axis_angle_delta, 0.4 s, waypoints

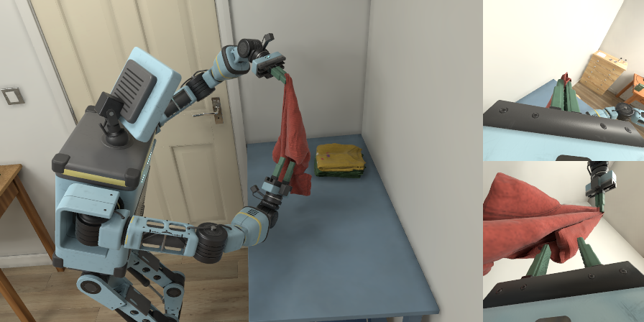R 620 107 287, 45 56 70, -56 -43 70, 53. L 636 180 578, 55 -79 -28, -82 -57 0, 3. Base. Camera 556 -1100 1157, -7 82 -57, 99 1 -11

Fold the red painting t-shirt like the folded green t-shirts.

right position: 0.9 1.4 2.1; rotation: -0.75 -0.66 0.01 1.6
left position: 0.0 0.0 0.0; rotation: -0.33 -0.38 -0.86 0.1; gripper: 0.0
base: 0.0 0.0 0.0
